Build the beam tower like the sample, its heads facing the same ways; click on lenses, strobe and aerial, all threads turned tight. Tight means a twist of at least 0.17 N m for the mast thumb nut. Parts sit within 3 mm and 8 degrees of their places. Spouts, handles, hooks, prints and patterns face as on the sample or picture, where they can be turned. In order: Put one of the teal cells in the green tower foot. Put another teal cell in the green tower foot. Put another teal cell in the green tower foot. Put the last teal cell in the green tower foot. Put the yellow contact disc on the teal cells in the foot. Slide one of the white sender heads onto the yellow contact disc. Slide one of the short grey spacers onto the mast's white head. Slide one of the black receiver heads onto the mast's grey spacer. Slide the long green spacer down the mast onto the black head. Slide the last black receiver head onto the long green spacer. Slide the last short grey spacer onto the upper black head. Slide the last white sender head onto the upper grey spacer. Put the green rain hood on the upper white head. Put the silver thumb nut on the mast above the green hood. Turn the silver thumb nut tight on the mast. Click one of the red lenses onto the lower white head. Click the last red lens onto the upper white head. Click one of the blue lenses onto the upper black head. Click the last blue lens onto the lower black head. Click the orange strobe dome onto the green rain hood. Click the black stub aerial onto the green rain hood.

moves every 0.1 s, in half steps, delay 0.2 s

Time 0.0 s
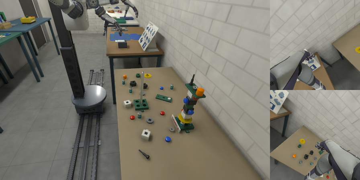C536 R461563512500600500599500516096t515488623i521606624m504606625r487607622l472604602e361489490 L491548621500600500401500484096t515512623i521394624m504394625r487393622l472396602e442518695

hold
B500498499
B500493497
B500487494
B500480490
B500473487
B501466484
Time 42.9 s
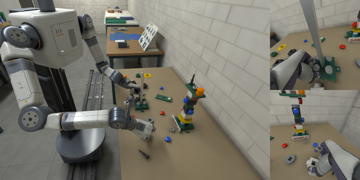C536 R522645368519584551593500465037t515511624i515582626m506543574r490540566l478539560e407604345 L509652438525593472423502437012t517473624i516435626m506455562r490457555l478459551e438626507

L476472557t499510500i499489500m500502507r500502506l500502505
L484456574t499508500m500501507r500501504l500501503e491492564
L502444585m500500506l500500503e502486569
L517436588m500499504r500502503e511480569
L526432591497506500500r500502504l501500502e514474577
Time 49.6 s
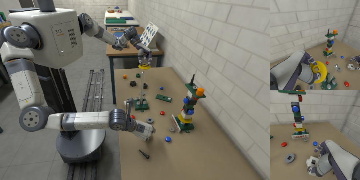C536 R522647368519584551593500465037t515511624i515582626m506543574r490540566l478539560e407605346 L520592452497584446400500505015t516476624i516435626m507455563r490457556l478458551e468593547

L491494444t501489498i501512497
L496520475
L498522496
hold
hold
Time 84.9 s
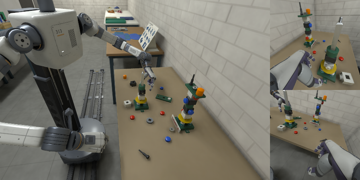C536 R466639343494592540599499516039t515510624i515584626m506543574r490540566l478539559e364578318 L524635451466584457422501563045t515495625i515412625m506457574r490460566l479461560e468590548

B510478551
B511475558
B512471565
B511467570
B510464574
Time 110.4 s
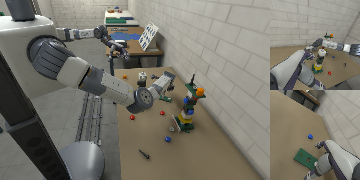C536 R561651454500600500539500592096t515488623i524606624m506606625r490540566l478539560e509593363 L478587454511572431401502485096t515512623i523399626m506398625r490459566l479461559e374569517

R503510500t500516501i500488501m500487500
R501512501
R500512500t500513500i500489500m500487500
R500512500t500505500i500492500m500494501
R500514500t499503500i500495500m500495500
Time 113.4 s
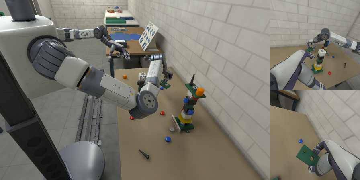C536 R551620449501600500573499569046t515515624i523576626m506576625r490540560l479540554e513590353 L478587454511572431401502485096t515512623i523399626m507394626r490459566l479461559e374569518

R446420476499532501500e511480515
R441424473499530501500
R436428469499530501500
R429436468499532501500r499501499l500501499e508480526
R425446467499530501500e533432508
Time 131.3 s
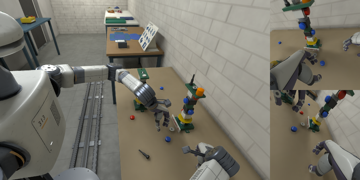C536 R579652330500600500534500594044t515517624i524576625m506576626r490540566l478539560e509600257 L541637366509593465433480429042t515482625i524424625m507424625r490460566l478461560e473598434

L529516521513466509500
L529516521513466509500
L532516521515464511500
L534516522515464511500
L532516521513464509500
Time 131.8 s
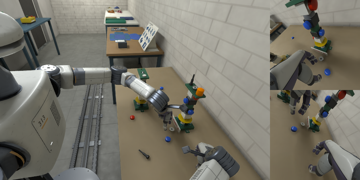C536 R579652330500600500534500594044t515517624i524576625m506576626r490540566l478539560e509600257 L549641372509597479459485410042t515482625i524424625m507424625r490460566l478461560e480597424

L531518522513466509500e525490445
L531518522513466509500e527480441
L531518522515466511500e526478432
L531520520513466509500e522488425
L519526512510476507500e514502440
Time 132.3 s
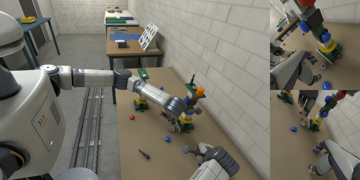C536 R579652330500600500534500594044t515517624i524576625m506576626r490540566l478539560e509600257 L557645378504600494491494401042t515482625i524424625m507424625r490460566l478461560e487595409

L507530507506486503500e508508464
L502524504501494501500e501512484
Le501506493
hold
hold
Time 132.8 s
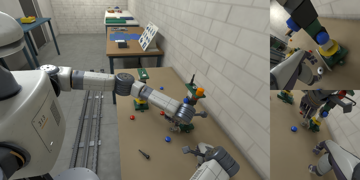C536 R579652330500600500534500594044t515517624i524576625m506576626r490540566l478539560e509600256 L561651381500600500507500400042t515482625i524424625m507424625r490460566l478461560e491595396

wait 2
L499510499
L499522499501500499500
L499532499
L500536500t500494500i500505500m500505500
L500530500
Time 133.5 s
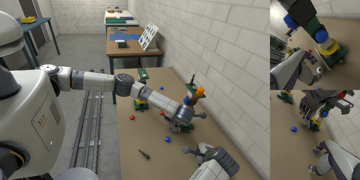C536 R579652330500600500534500594044t515517624i524576625m506576626r490540566l478539560e509600257 L561653381500600500507500400042t515482625i524424625m507424625r490460566l478461560e490596396

L500522500t500494500i500505500m500505500
Lt500495500i500505500m500505500
Lt500495500i500505500m500505500
L500502500t500495500i500505500m500505500
L500502500t500495500i500505500m500505500
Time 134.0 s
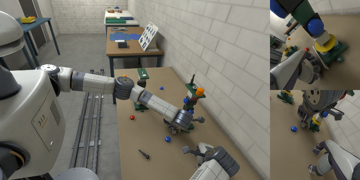C536 R579652330500600500534500594044t515517624i524576625m506576626r490540566l478539560e509599257 L561660381501600500507500400030t515476625i524430625m507430625r490460566l478461560e490599394

Lt500494500i500505500m500505500
Lt500499500i500505500m499500500
Lt500494498i500502499m500502499
L500500500t501486495i499505498m500506497r500500498l501499498
L500482500501502501500t502478493i498508497m500510496r500500497l501500497
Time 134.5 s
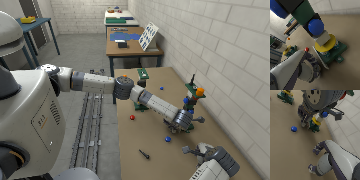C536 R579652330500600500534500594044t515517624i524576625m506576626r490540566l478539560e509599257 L561660381501600500507500400021t515473625i524437626m506435626r490460566l478461560e490599395

L497458503501506501500t502480494
L488434513500518500500t501485496i499507498m499508497r500500497l501500497
L479420527500528500500r500500497e486460587
L471414536500534500500t501483495i499508497m499509496l501500498e481450596
L468412539500536500500t501481494i498509497m500510496r500500497l500500498e474438595
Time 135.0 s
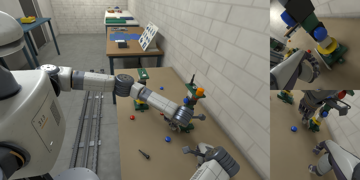C536 R579652330500600500534500594044t515517624i524576625m506576626r490540566l478539560e509600257 L560652381500600501501501400019t516470624i524436625m506435625r490460563l479461557e490596400

L467412540499538501500t501479493i498510497m500511496l500500498e465434592
L465412539499538501500r500500497l500500498e462436584
L465412539499538501500l500499498e459448576
Re500502500 L467412540500536500500r499499498e453454570
L468412541500536500500e448452566
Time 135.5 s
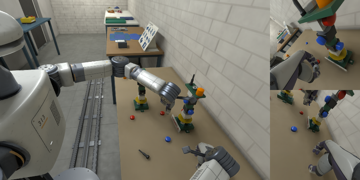C536 R579652330500600500534500594044t515517624i524576625m506576626r490540566l478539560e509599257 L552630391501600500469500405019t515470624i523437625m506436625r491460559l479461553e482581424

L465416539501538501500
L467410540500538500500r500499499l500499499
L465414541499538501500
L464414543499536501500
L464414543500532500500m500511495r500499499
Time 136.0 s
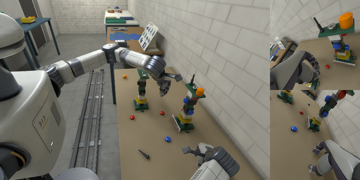C536 R579652330500600500534500594044t515517624i524576625m506576626r490540566l478539560e509600256 L543607402501600500439501421019t515470624i523437625m506436625r490459557l479459552e469570441

L461410546500520500500e445470537
L457408550500508500500e451466528
L452410556e450468525
L448422561
L444458565
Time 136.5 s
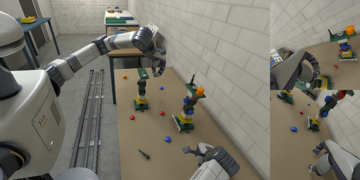C536 R579652330500600500534500594044t515517624i524576625m506576626r490540566l478539560e509600257 L533584414501600500423501436019t515470624i523437625m507436625r490458556l478459551e455562451

L443500567
L451544561
L463570544
L479572524t501486496i499506498m499508497r500499499
L493554507
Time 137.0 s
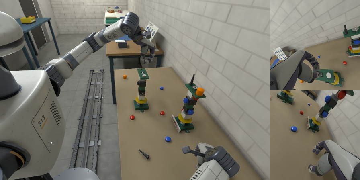C536 R579652330500600500534500594044t515517624i524576625m506576626r490540566l478539560e509600257 L519577430501600500423501436019t515470624i523437625m507436625r490458556l478459551e439564460

L500530500
hold
hold
hold
L500504500
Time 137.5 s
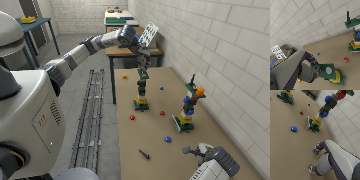C536 R579652330500600500534500594044t515517624i524576625m506576626r490540566l478539560e509600257 L516589433501600500423501436019t515471624i523437625m506436625r490457555l478459551e433569463

L500510500
L499514501
L499514501
L500514500
L500516500
L500514503t499485496i499507498
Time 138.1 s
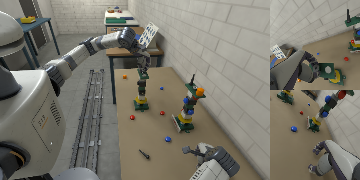C536 R579652330500600500534500594044t515517624i524576625m506576626r490540566l478539560e509600257 L516592433501600500423501436019t515471624i523437625m506436625r490457555l478459551e432570463

L500514503500506500500t499483495i499507498m500508497e490498502
L500514503499536501500t500481494i499509498m500509497
L500514503500568503500t500479493i499509497m500510496
L500514503500592503500
L500514503499602501500
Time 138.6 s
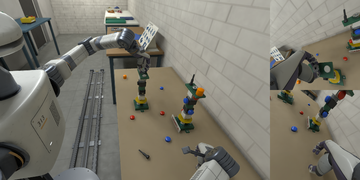C536 R579652330500600500534500594044t515517624i524576625m506576626r490540566l478539560e509600257 L516593433501600500417501444019t515471624i523437625m506436625r490457555l478459551e429571464

L502514504499600501500
L502512504500588500500
L503512503500558500500
L503514503499530499500
L503512503499512501500
